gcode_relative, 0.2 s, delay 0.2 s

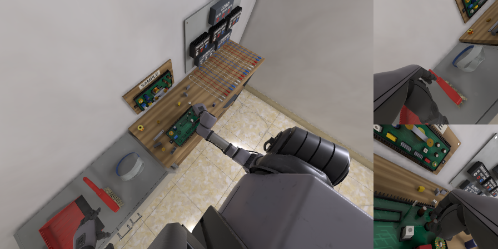R 413 -380 867, 15 -10 -98, 85 -49 18, 4, tips 15 36 124, 21 56 125, 5 55 125, -12 42 56, -28 40 51. L 345 373 974, 6 7 -100, -98 17 -4, 96, tips 15 12 123, 26 -105 124, 5 -106 125, -16 -106 122, -40 -102 103. Base. Camera 197 -42 1666, 24 -27 -93, -75 -66 0

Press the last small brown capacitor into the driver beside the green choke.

T1 G91 G1 X-2.4 Y0.6 Z-1.5 A0.0 B0.7 C-0.5 S0.0
